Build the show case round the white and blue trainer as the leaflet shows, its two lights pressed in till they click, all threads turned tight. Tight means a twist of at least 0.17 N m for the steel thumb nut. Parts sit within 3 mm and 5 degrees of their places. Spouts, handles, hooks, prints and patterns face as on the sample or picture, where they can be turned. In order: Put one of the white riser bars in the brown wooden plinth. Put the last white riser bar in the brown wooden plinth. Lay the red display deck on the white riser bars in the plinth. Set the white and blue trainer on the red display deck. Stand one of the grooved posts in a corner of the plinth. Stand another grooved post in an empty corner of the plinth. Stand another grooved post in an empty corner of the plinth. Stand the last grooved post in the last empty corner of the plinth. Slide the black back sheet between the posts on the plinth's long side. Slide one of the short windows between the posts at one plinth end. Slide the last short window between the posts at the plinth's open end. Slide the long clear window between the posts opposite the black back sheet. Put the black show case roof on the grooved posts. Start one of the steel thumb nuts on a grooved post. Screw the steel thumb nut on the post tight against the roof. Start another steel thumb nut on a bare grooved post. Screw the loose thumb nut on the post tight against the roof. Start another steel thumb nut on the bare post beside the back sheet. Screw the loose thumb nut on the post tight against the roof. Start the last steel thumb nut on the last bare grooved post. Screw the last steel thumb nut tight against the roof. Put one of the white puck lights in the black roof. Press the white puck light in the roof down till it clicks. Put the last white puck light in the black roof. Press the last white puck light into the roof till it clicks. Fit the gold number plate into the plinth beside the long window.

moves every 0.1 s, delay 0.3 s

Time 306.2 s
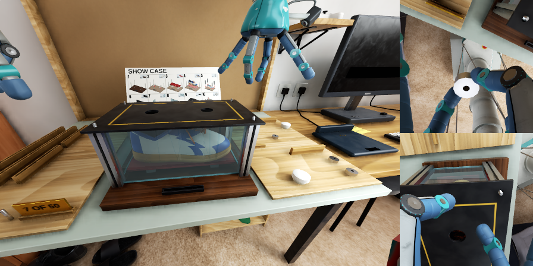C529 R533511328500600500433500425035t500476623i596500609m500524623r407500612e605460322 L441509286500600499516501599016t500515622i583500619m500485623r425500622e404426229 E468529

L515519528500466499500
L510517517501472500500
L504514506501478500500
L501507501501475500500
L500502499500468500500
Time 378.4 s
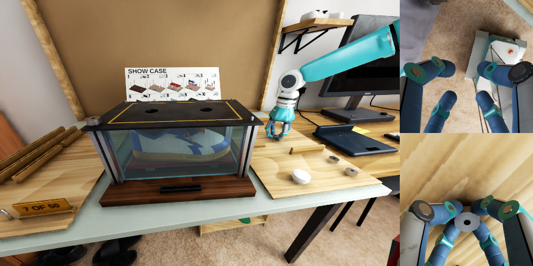C529 R580571367500600499506499400018t500486623i515500622m500517623r484500623e614480316 L394511241500600500500500600034t500524623i524500623m500476623r477500623e378438173 E468529

hold
R500487500500498500500
R500475500500496500500
R501465500501495500500
R501459499500494500500
R500455500500494500500
R499455500500494500500
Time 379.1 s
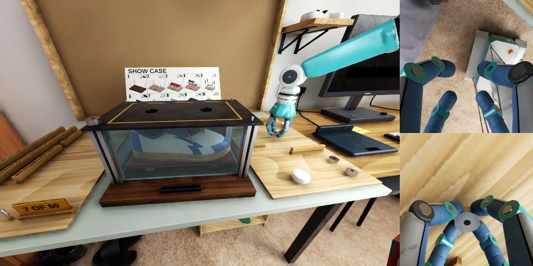C529 R580566367500600499509499400018t500486623i515500622m500517622r484500623e615477316 L394511241500600500500500600034t500524623i524500623m500476623r477500623e378438173 E468529

R497455499500493500500
R493456498500493500500
R487458498500493500500
R481461497499494501500
R473465495499494500500e492493506
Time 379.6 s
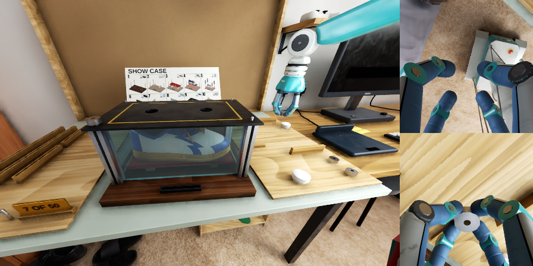C529 R579543367500600500521500402018t500486623i515500622m500517622r484500623e619466312 L394511241500600500500500600034t500524623i524500623m500476623r477500623e378438173 E468529

R464470494500493500500e487496511
R457478493500493500500
R452485493500494500500
R448492493500494500500
R448497492500494501500
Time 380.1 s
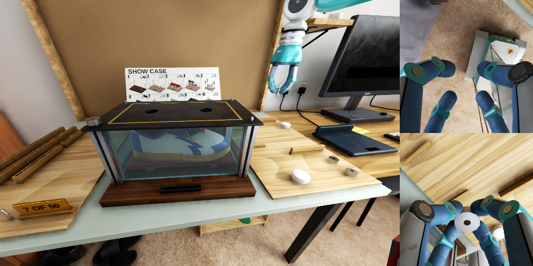C529 R566523365500600500533500406018t500486623i515500622m500517622r484500623e616461314 L394511241500600500500500600034t500524623i524500623m500476623r477500623e378438173 E468529

R448499492500494501500
R448500492501493500500
R447500492501493500500e461506517
R448500491500493500500
R448500491500494501500
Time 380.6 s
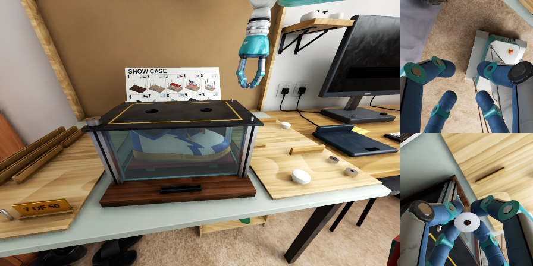C529 R538520361500600499545500410018t500486623i515500622m500517622r484500623e601467325 L394512241500600500500500600034t500524623i524500623m500476623r477500623e378438173 E468529

R449501492500494501500
R448500492500493500500
R448500491500493500500
R448500491501494500500
R449500491501494501500
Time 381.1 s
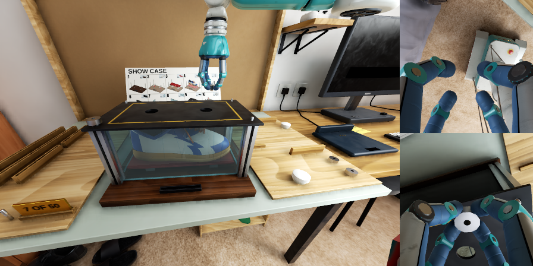C529 R509520357499600500556500417018t500486623i515500622m500517622r484500623e577471333 L394511241500600500500500600034t500524623i524500623m500476623r477500623e378438173 E468529

R449500491500493501500
R449501491500493500500
R449501491500493500500
R449500491500493500500
R453500491500494500500
